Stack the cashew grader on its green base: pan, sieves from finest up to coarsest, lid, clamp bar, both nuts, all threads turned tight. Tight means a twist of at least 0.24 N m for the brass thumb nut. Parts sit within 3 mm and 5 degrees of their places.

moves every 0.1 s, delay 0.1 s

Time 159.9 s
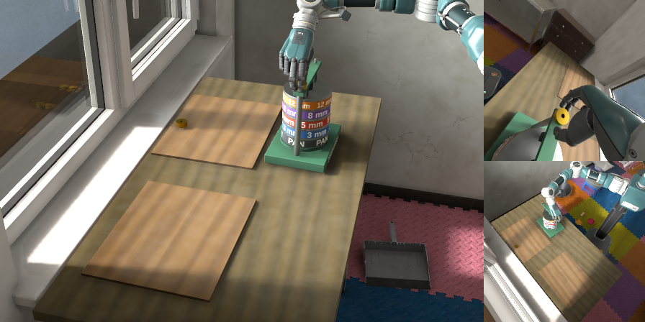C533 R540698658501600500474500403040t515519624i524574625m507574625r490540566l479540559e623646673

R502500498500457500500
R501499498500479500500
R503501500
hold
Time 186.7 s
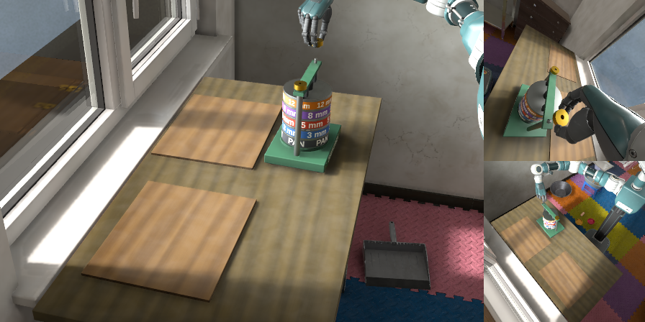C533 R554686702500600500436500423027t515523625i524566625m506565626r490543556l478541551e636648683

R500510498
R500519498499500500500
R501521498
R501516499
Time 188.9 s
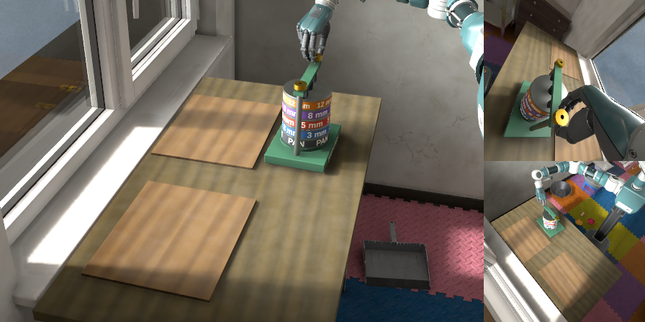C533 R554697702500600499435499424027t515524625i524566625m506565625r490543556l478541551e637650683

R501502500501540500500
R501502500500547500500
R501501500500548500500
R501501500500546500500
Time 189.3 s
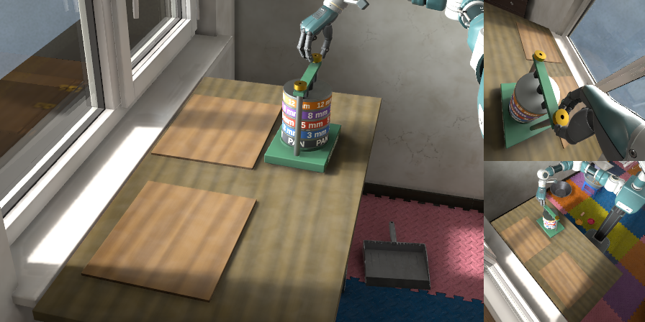C533 R554697702500600500406500465027t515524624i524566625m506565625r490543556l478541551e650651683

R501502499500544500500
R501501499500543500500
R501501499500543500500e502501501
R501502499500546500500
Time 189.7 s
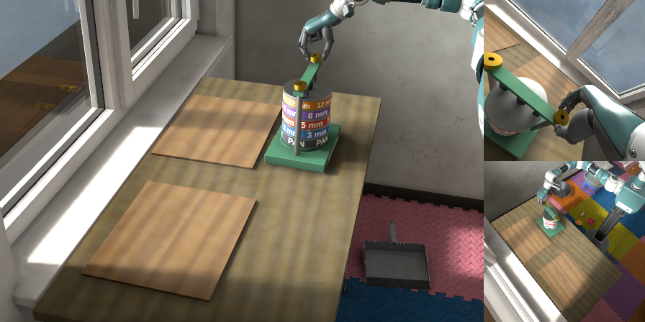C533 R554697702500600499404500527027t515524624i524566625m506565625r490543556l478541551e658650682

R501502499500549500500
R500502499500552499500
R500502499500555499500
R501502499500556499500e454500503
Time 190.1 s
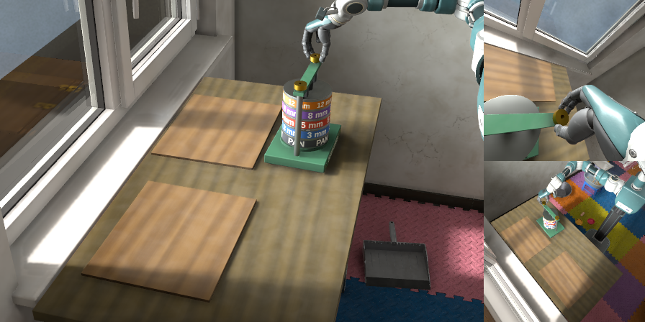C533 R554698702499600499442500582027t515524624i524566625m506565625r490543556l478541551e653651683

R501502499500557499500
R501502498500557499500
R501502498500557499500
R501502498499553499500
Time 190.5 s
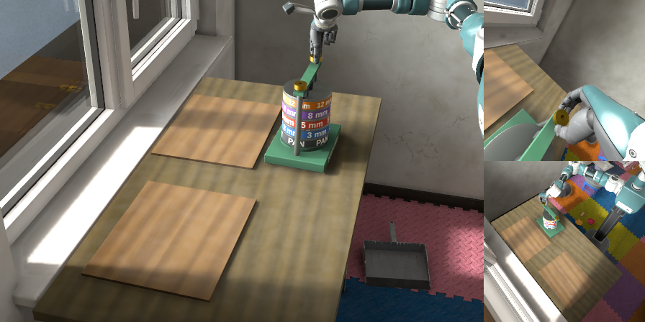C533 R555698702499600500518500598027t514523624i524565625m506565625r490543556l478541551e634651683

R500502498499545499500
R500502497499539499500
R500502498499539499500e469464489
R500501498499546499500e465467485
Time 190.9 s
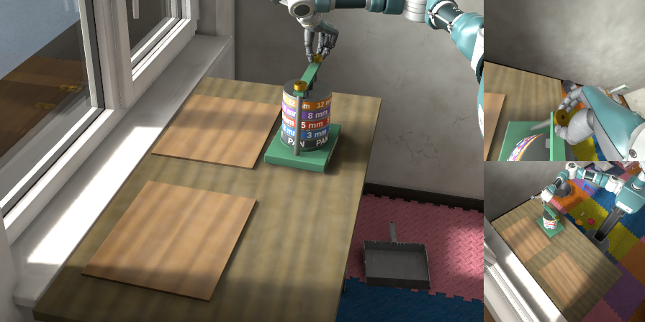C533 R555698702499600500575501566027t514524624i524565625m506565625r490543556l478541551e618648680

R500501498499546500500e467477485
R500500498500530500500
hold
R500501499499502501500
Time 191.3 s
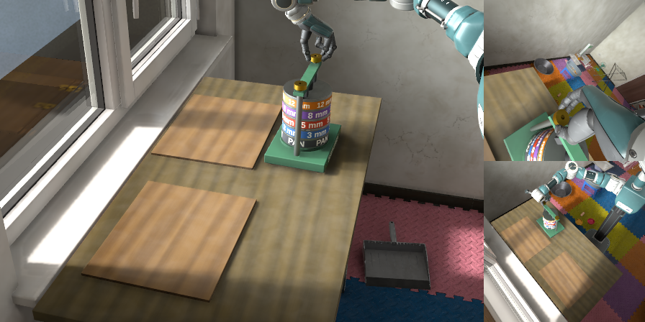C533 R555698702500600500599500517027t514524624i524566625m506566625r490543556l478541551e607638675

hold
Rt503518495i499491497m500492497
R499500498t501504499i500498499m500498499
R499500498499499500500t500499500i500501500m500501500
Rt500499500i500501500m500501500
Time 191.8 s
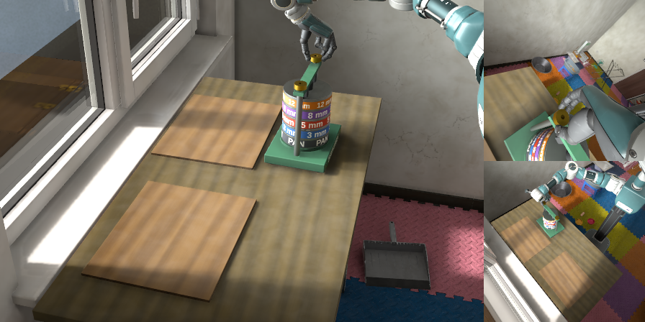C533 R555698702500600500599500515029t514523624i524567625m506567625r490543556l478541551e606638675

R499500498499494500500t500498500i500501500m500501500e501495499
R500500498500478501500t500498500i500502500m500502500
R500499498500462501500t500495500i499507500m500507500r500499502l500499501
R501500499500451500500t501497500i499506499m500507499r500498504l501498505
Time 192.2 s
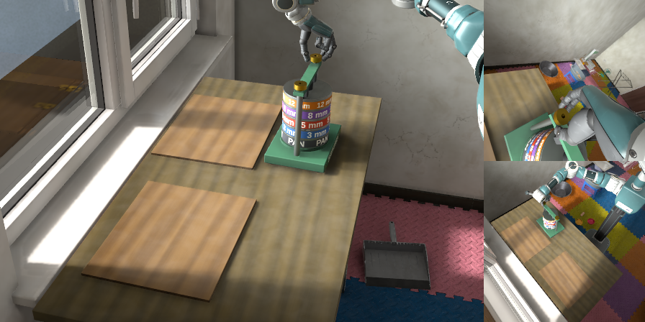C533 R554698702500600500594500535034t513521624i524571626m506570626r490543556l478541551e608637675

R501500499500446500500m500505499r500499503l500499504
R501500498500444500500t501500500i500501500m500501500r500499506l500499503
R502500498500444500500t501501500i500499500l501499504
R501500499500444500500m500499500r500499505l501499504
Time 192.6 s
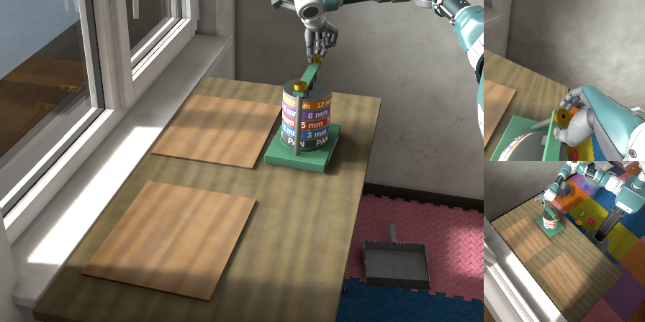C533 R554698702500600499543501590042t514518624i524576625m506576625r490541562l478539555e623639681

R501500499500444500500i500499500r500500502l501500503
R501500499500443500500r500500502
R501500499500444501500r500500501l500500501
R502500500500445501500
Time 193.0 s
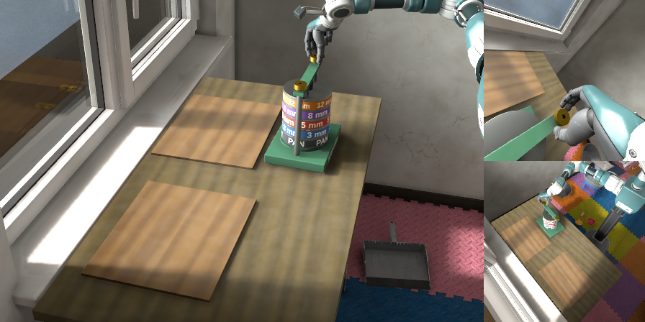C533 R554698702500600499464501593040t515519624i524574625m506575625r490540566l479539559e644650683

R501501500500446501500
R501501500500449500500
R500500500500452500500
R500500500499453501500
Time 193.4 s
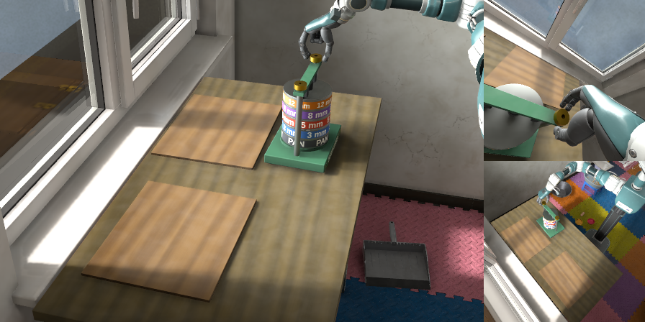C533 R554698702500600500410500543040t515519624i524574625m506575625r490540566l478539559e657657682

R500501499499453501500
R500500499500452500500
R500500499500450500500
R500500499500448500500
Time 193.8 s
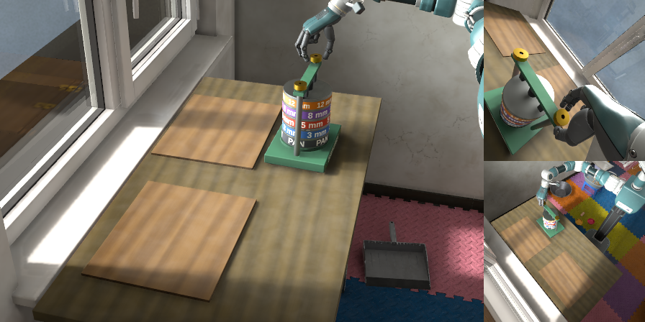C533 R554698702500600500403500477040t515519624i524574625m506575625r490540566l478539559e655655682

R500500499500446500500
R500500498500444501500
R500500498500443501500
R500500498500448500500
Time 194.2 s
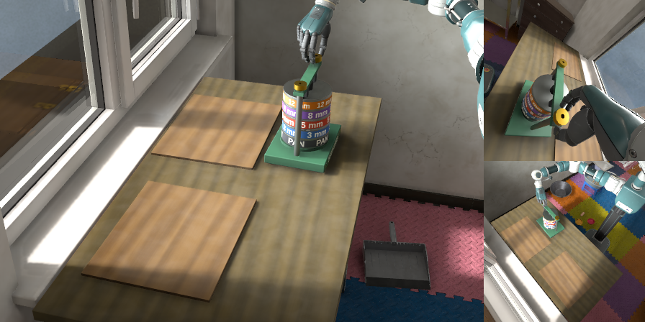C533 R554698702499600499446499416040t515519624i524574625m506575625r490540566l478539559e636646683

R500500497500468500500
R501501497500488499500
hold
hold
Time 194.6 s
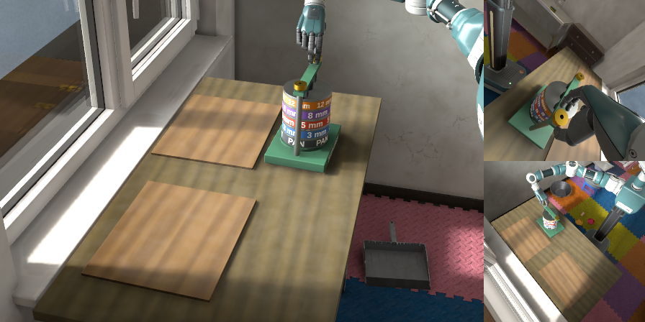C533 R554697702500600499482499402040t515519624i524574625m506575625r490540566l478539559e619644680

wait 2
Rt500504500i500496500m501496500
R501500498
Rt500504500i500496500m500496500
R501500498500502501500t500499500i500496500m500496500
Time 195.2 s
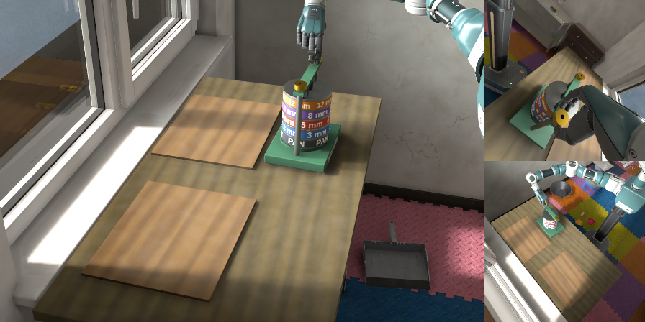C533 R554698702500600499482499402035t515522624i524571625m507572625r490540566l478539559e619644680

R501500498500507501500i500496500m500496500
R501500498500514500500i500496500m500496500
R501500499500527500500i500496500m500496500
R501500500500541500500i500501500m500496500
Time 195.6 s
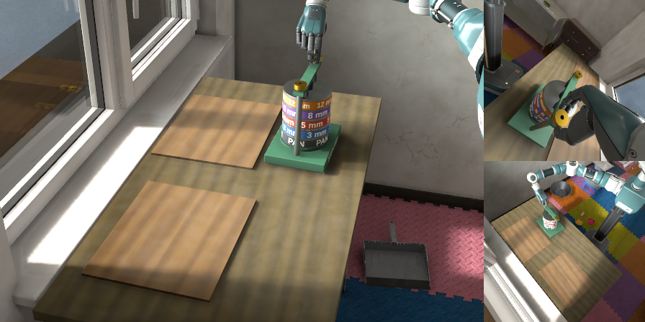C533 R554698701500600499472499404032t515520624i524567625m506567625r490540566l478539559e623644681

R502500500500550500500m500496500
R501499500500553500500t501506499i500497499m500498499
R501500500500553501500t501516497i499491498m499493497r500500497l500501498
R501500500501551501500t502525494i498487497m499488495l501500497e542519495
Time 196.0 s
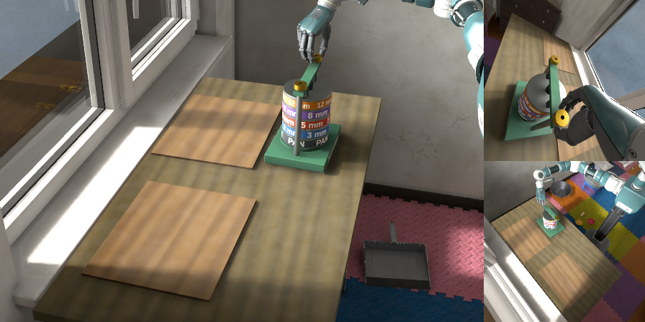C533 R554698702501600499420500440031t515521624i524567625m507566626r490540566l478539559e643649683

R501499499501549501500t503526493i498487497m499487495r500500497l501501497
R501499499500547501500t503525493i498485496m500486495r500500497l501501497
R501500499500546500500t503526492m500486494r500500497e512505497
R501500499500546500500r500500497l500500498
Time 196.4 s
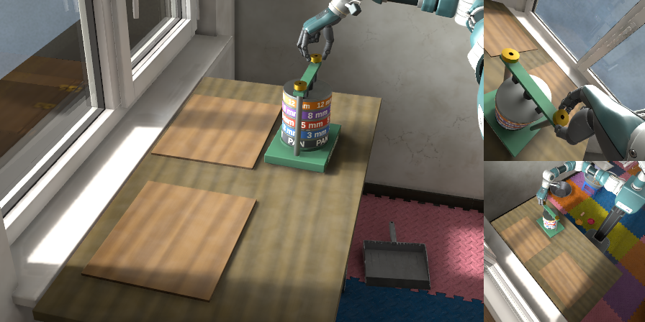C533 R554698702500600499400500506027t514523624i524566626m506565625r490540562l479540556e657655682

R501500499500547500500r500500497l500500498
R501500499500549500500
R501500499500551499500t504525492r500501497l500501498
R501500499500553499500
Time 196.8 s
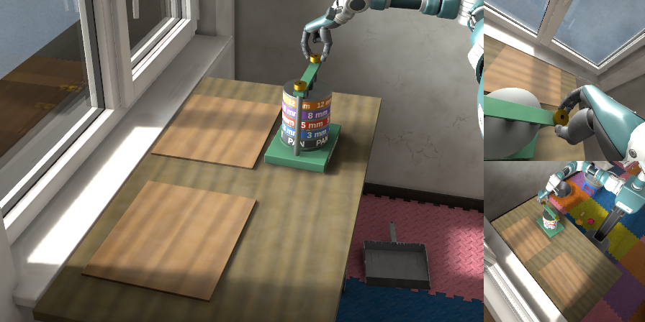C533 R554698702499600499426500567027t514523624i524565626m507565625r490540559l479540553e656654682

R501500499501555499500
R501500499501555499500t504526492r500501499l500501499
R501500499500555499500e448482498
R501500498499556499500
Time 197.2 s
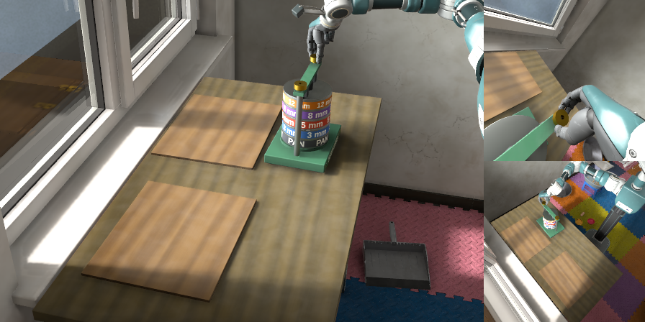C533 R554698703499600499492500600027t514523624i524565625m507565625r490541557l478541552e641649683

R501500498500556498500t505527492m499487495r499501499e450486492
R500500498500556498500
R500500498500555499500e455490487
R500501498499555499500e457486485
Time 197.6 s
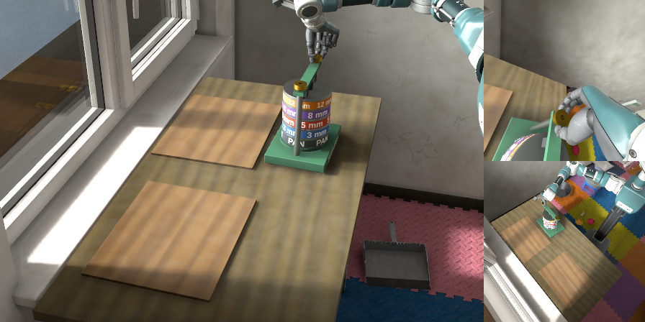C533 R555698702499600500565501576027t514523624i524565625m506565625r490542556l478542551e621644681

R500500498499553499500e463482483
R500500498500536499500
R500499499500516500500
hold
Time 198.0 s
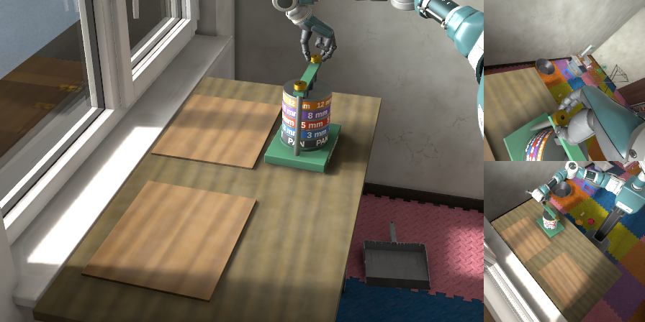C533 R555698702500600500598500518027t514523624i524565626m506565626r490543556l478542551e607638675

hold
R499500499t505521494i498488496m499489495
R499500499500499500500t502508499i499496499m500496499
Rt500499500i500501500m501500500
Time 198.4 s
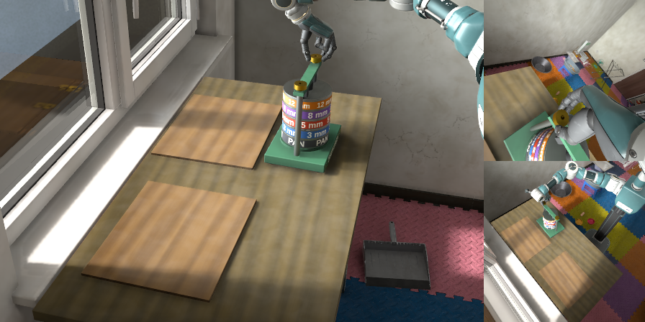C533 R555698702500600500599500515027t514523624i524565626m506565626r490543556l478542551e607638675

R499500499499496500500m500501500e500496499
R499500499499482500500t500498500i500501500m500501500e508494502
R499500498500465500500t500498500i500501500m500502500
R501500498500452500500t500495500i500505500m500505499r500500501l500500501
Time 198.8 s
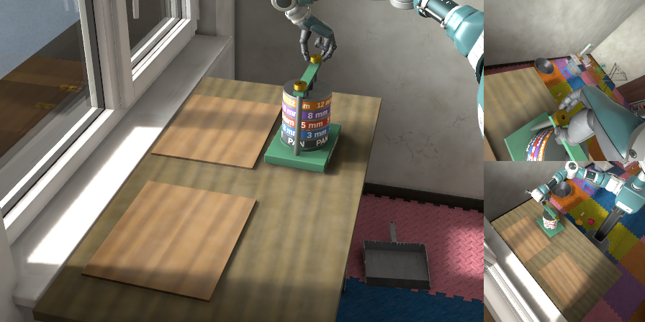C533 R554698702500600500597500525031t513522624i524568626m506568626r490543556l478542551e608637675

R501499498500446500500t501496500i500508499m500507499r500500503l501498503
R501500498499444500500t501499500i500506499m500506499r500499503l500499503
R501500498500444500500t501501500i500502500m500502500r500498507l501498505
R501500498500444500500l500499503
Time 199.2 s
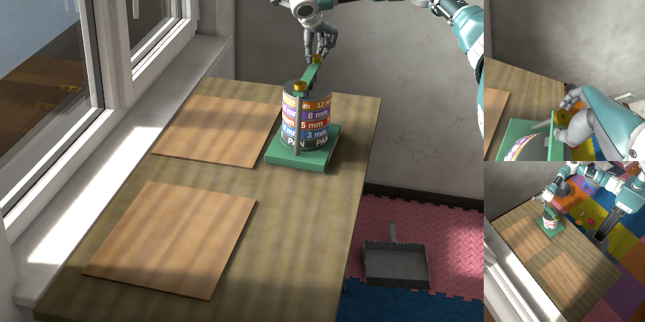C533 R554698702500600499555501583042t514518624i524575625m506575625r490542559l478541553e622639680

R501500499500443500500t501501500i500499500r500500504l500500503
R501500499500443500500r500500502l500500502
R502500500501444501500r500500502
R502500500500445501500l501500501
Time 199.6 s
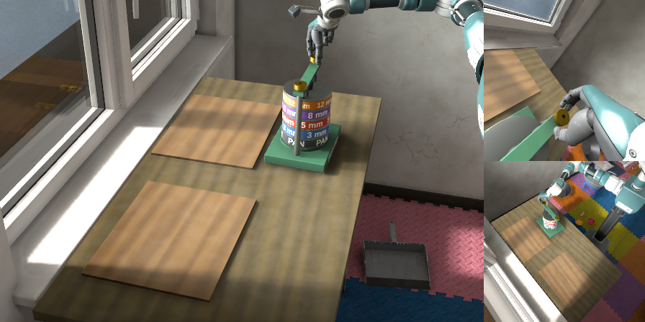C533 R554698702500600499477501597041t515519624i524574625m506575625r490541564l478540558e643649684

R501500499500446500500l501500501
R500500499500449500500
R500501500500451501500
R501501500499453501500
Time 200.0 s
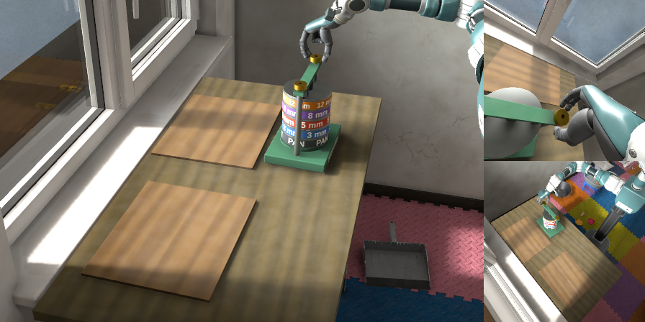C533 R554698701501600500416501554041t515519624i524574625m506575625r490540566l479540559e657657682

R501501500499453500500
R500500500499452500500
R500500499500451500500
R500500499500449501500
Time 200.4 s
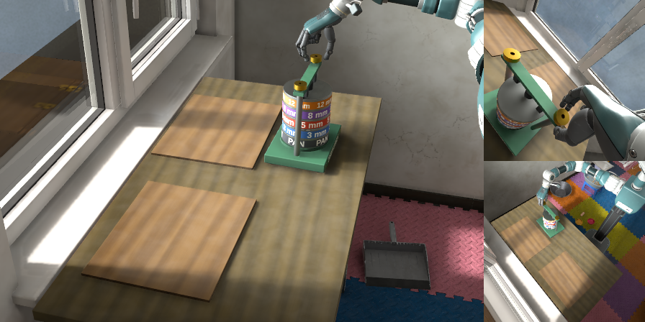C533 R554698702501600499401500489041t515519624i524574625m506575625r490540566l479540559e655656682

R500501498500446501500
R500500499500444500500
R500500499500443500500
R499500498500445500500
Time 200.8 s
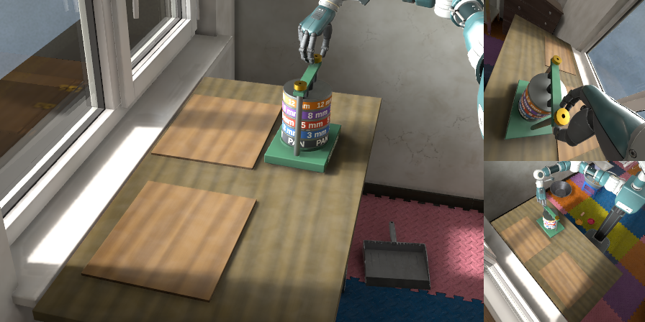C533 R555698702500600500435500424041t515519624i524574625m506575625r490540566l479540559e638647683

R499500497500463500500
R500500497500485500500
hold
hold
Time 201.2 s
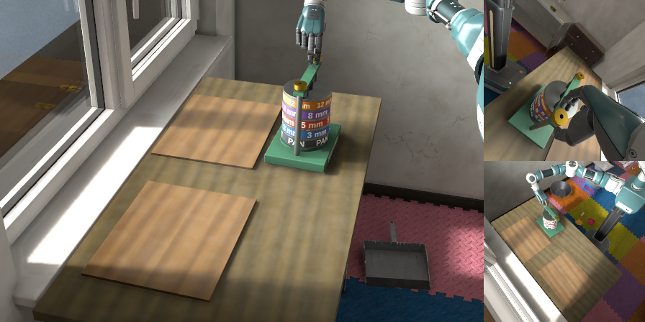C533 R553698702499600499482499402041t515519624i524574625m506575625r490540566l479540559e619644680

hold
hold
R502500498t500504500i500495500m500495500
R502500497
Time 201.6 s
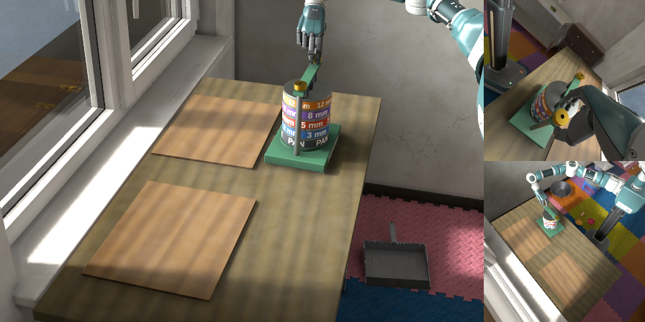C533 R554698702499600499482499402041t515519624i524574625m506575625r490540566l479540559e619644680

Rt500504500i500495500m500495500
R501500498500502500500t500501500i500495500m500495500
R501500499500507500500t500499500i500495500m500495500
R501500499500514500500i500495500m500494500
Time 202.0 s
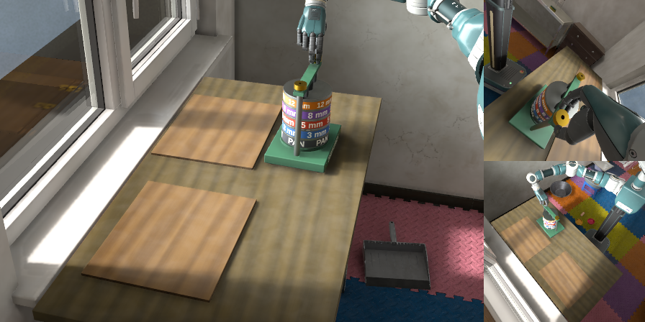C533 R554698701500600499481499402032t515522624i524568625m506568626r490540566l479540559e620644680

R501500499500527500500i500501500m500497500
R501500500500541500500t501511499i499495499m500495498r500500499
R502500500500550500500t502522495i498491497m500492496r500500497l500500498
R501500500501553501500t503528492i498487496m499487494
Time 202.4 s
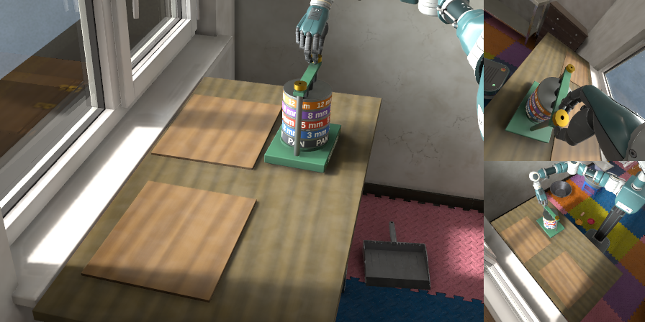C533 R554698701500600499448500415030t515521624i524566625m506566626r490540566l479540559e632646683

R501499499501553501500t503525492i498487496r500500497l501500497
R501499499500552501500t504526492i498485496m499485494r500500497
R500499500500549501500l501501498e530515495
R501499500500547501500r500500497l500501498
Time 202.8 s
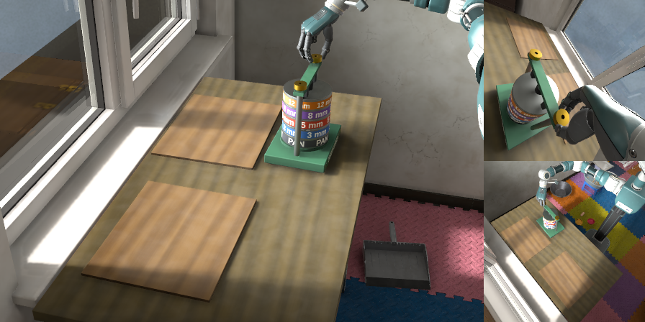C533 R554698702501600500404500473026t514524624i524566625m506566625r490540562l479540556e652653683

R501499499500546501500
R501499499500546500500t503526492r500501497l500500498
R501499499500546500500
R501499499500549500500r500501498l500501498
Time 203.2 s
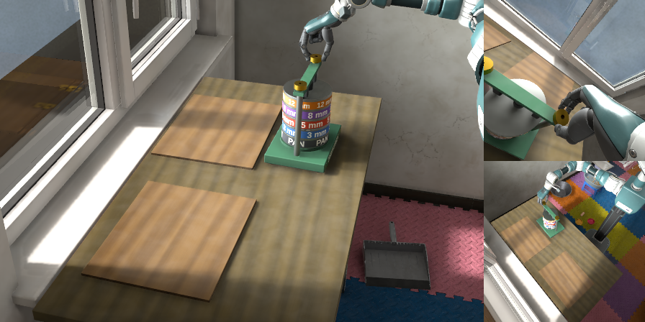C533 R554698702500600499407500538026t515524624i524566626m505565625r490541559l478541554e658656682

R501499499500551500500
R501500499500553499500
R501500499500555499500r500501499l500501499
R501499499500556499500
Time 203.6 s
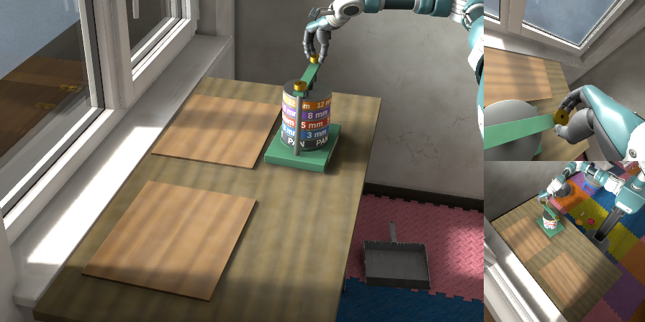C533 R554698702499600499455501589026t515524624i524566626m505565625r490541557l478542552e650652683

R501499499500555499500
R501500499500555499500e450479494
R502500499500556499500
R502499499500556499500
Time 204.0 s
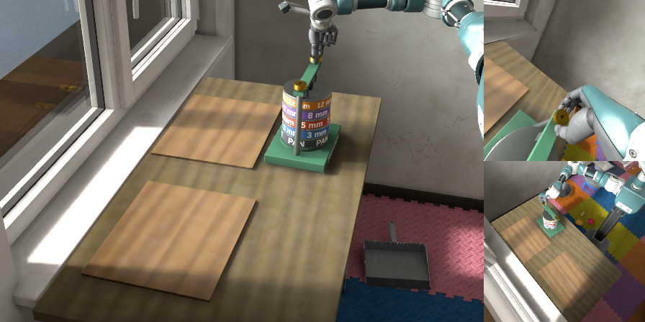C533 R555698702499600499531501595026t514524624i524565626m505564625r490542556l478542551e630647683

R502500498500555499500e457493488
R501500498500555500500e459484485
R501500498500553500500e463482484
R501499499500536500500
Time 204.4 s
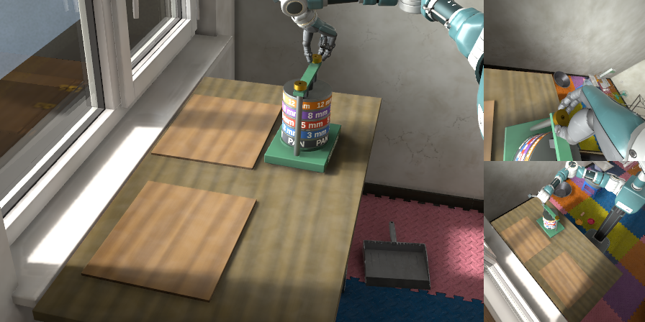C533 R555698702500600500589500546026t514524624i524565626m505564625r490542556l478542551e613641678

R501499499499515500500e491496495
hold
hold
R500499498t503522494i498488496m500490496r500501499
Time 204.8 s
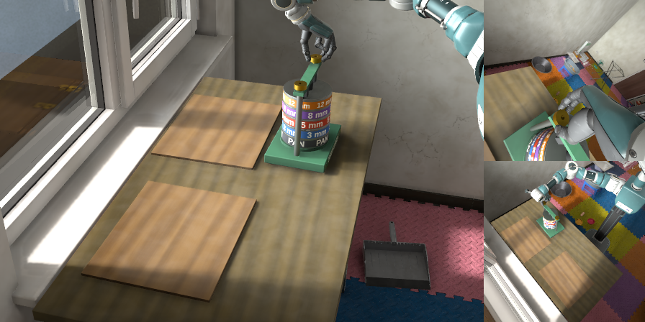C533 R555698702500600499599500515026t514524624i524565626m505564625r490542556l478542551e607638675

R499500498t501508499i499496499m500496499r500501500
Rt500499500i500501500m500501500r500499500
R499500498500496500500t500499500i500501500r500499500
R500500498500482500500t500498500i500501500m500501500
R501500499500465501500t500498500i500501500m500501500e521494508
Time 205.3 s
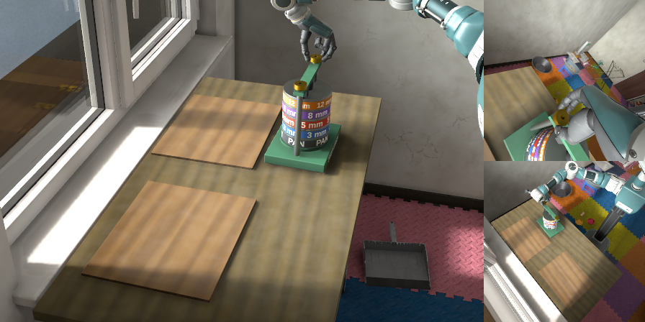C533 R554698702500600499599500517030t513522625i524567626m505567626r490542556l478542551e606638674

R501500499500453501500t500495499i500504499m500505499r500500501l500499501
R501500499500446500500t501496500i499508499m501508499r500498503l501498503
R501500498500444500500t501498500r500499506l501498505
R501500499500444500500t501500500i499503500m501503500r500499504l500499503
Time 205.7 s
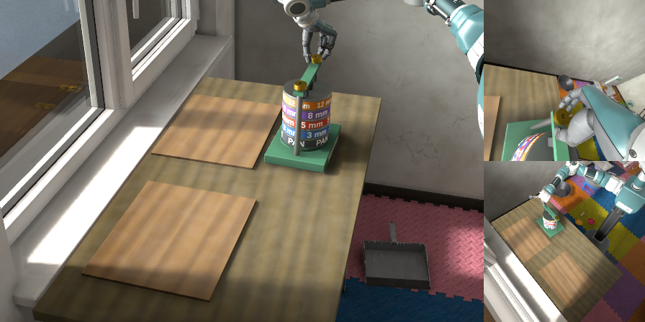C533 R554698702500600499571501571039t514518624i524572625m505572625r490541557l478541552e618637679

R501500499500443501500t501501500i500499500r500500503
R501500499500443501500t501501500m500499500r500500502l500500502
R502500499501444501500
R502500499501444500500r500500502
